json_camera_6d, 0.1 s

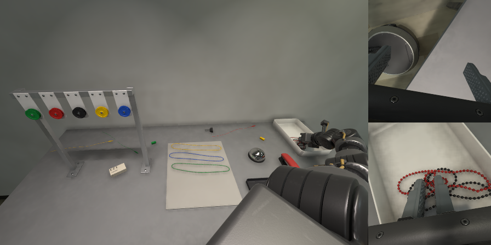R 682 95 881, 16 11 98, 97 14 -18, 16. L -514 322 211, 0 80 60, -37 -55 75, 110. Base. Camera 639, 0 -80 -60
{"right": {"position": [0.682, 0.095, 0.881], "rotation": [0.152, -0.985, 0.083, 0.975, 0.135, -0.176], "gripper": 0.016}, "left": {"position": [-0.514, 0.322, 0.211], "rotation": [-0.930, 0.221, -0.294, -0.368, -0.555, 0.746], "gripper": 0.110}, "base": [0.000, 0.000, 0.000]}

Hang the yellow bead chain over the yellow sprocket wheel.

{"right": {"position": [0.674, 0.074, 0.865], "rotation": [0.120, -0.988, 0.098, 0.981, 0.103, -0.162], "gripper": 0.016}, "left": {"position": [-0.514, 0.322, 0.211], "rotation": [-0.930, 0.222, -0.294, -0.368, -0.555, 0.746], "gripper": 0.110}, "base": [0.000, 0.000, 0.000]}
